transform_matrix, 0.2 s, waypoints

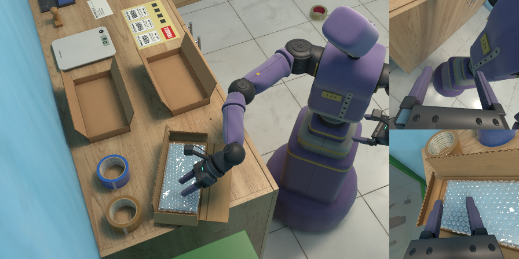R 599 -335 71, 55 -63 -55, -82 -53 -22, 36. L 266 87 147, -30 -76 -58, -95 20 23, 68. Camera 1131 -19 1231, -51 -26 -82, -40 92 -4
right matrix: 0.151 -0.822 0.549 0.599 -0.572 -0.525 -0.629 -0.335 0.806 -0.220 -0.550 0.071; gripper: 0.036
left matrix: 0.059 -0.952 -0.301 0.266 -0.617 0.202 -0.760 0.087 0.784 0.231 -0.576 0.147; gripper: 0.068

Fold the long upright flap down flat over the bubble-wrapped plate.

right matrix: 0.159 -0.852 0.498 0.581 -0.565 -0.492 -0.662 -0.378 0.809 -0.177 -0.560 0.093; gripper: 0.000
left matrix: 0.059 -0.952 -0.301 0.266 -0.618 0.202 -0.759 0.087 0.784 0.231 -0.577 0.147
